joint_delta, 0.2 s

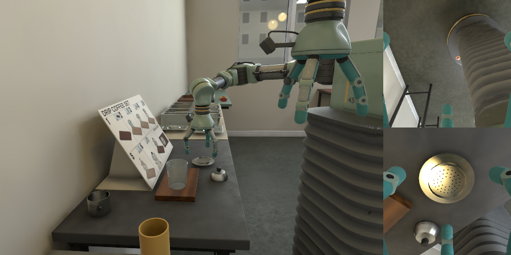R joints 86 56 -97 100 -123 97 15, 488 -334 61, -1 0 -100, -100 1 1, 111, tips 0 -64 147, 55 31 147, -55 32 147. L joints 115 39 -87 119 -104 119 -39, 385 156 306, 0 0 -100, 18 -98 0, 142, tips 0 82 147, 71 -41 147, -71 -41 147. Torso joints 344. Base. Camera 684 547 386, -16 -95 -25, -98 17 -2

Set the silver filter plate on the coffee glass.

R490501500500496489504501t500500500i499500500m500500500 L500500500501500500501500 B500500500
